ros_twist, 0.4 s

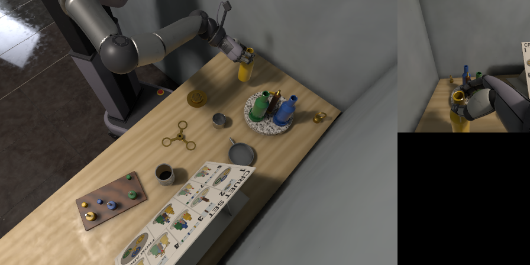R 581 -47 194, 58 52 -63, 67 -74 0, 18, tips 13 23 104, 20 53 105, 5 54 105, -8 36 47. Base. Camera 617 -675 873, -13 39 -91, 94 33 0

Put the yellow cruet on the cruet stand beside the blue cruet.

twist: {linear: {x: 0.134, y: -0.048, z: 0.047}, angular: {x: 0.00, y: 0.00, z: -0.69}}
gripper: {position: 0.003}
thumb: {thumb_x: 0.000, thumb_y: 0.000, thumb_z: 0.000}
index: {index_x: 0.000, index_y: 0.000, index_z: 0.000}
middle: {middle_x: 0.000, middle_y: 0.000, middle_z: 0.000}
ring: {ring_x: 0.000, ring_y: 0.000, ring_z: 0.000}
cmd_vel: {linear: {x: 0.000, y: 0.000}, angular: {z: 0.000}}
